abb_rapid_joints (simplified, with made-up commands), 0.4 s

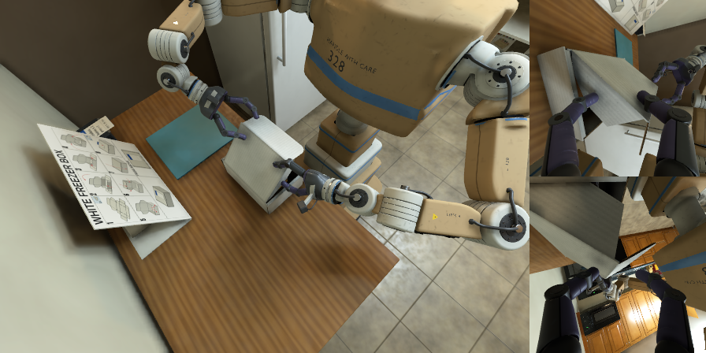R joints 99 31 -95 69 -68 62 -40, 407 -116 1024, -37 77 -53, -92 -20 35, 54, tips 0 -36 146, 0 34 146. L joints 55 42 -54 109 -46 3 -125, 429 48 970, 22 -88 -42, -5 -44 90, 57, tips 0 37 146, 0 -37 146. Torso joints 468. Base. Camera 634 281 1574, -25 -39 -89, -75 66 -8
T_ROB_R: MoveAbsJ [98.6,30.9,-95.3,68.8,-68.5,62.0,-39.8], v10, fine, tool0;
T_ROB_R: g_MoveTo 54.0;
T_ROB_R: Set_thumb [0.0,-36.2,146.3];
T_ROB_R: Set_index [0.0,34.4,146.2];
T_ROB_L: MoveAbsJ [54.9,42.1,-53.7,108.9,-46.2,2.8,-124.7], v10, fine, tool0;
T_ROB_L: g_MoveTo 57.3;
T_ROB_L: Set_thumb [0.0,37.1,146.1];
T_ROB_L: Set_index [0.0,-36.8,146.2];
Set_torso [468.1];
Set_base [0.0,0.0,0.0];

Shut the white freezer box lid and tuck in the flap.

T_ROB_R: MoveAbsJ [93.8,31.7,-79.7,86.9,-65.8,36.6,-15.9], v200, fine, tool0;
T_ROB_R: g_MoveTo 57.3;
T_ROB_R: Set_thumb [0.0,-37.3,146.7];
T_ROB_R: Set_index [0.0,36.6,146.4];
T_ROB_L: MoveAbsJ [54.9,42.0,-53.7,108.8,-46.1,2.8,-124.9], v10, fine, tool0;
T_ROB_L: g_MoveTo 55.0;
T_ROB_L: Set_thumb [0.0,35.8,145.4];
T_ROB_L: Set_index [0.0,-35.9,146.9];
Set_base [0.0,-0.1,0.0];
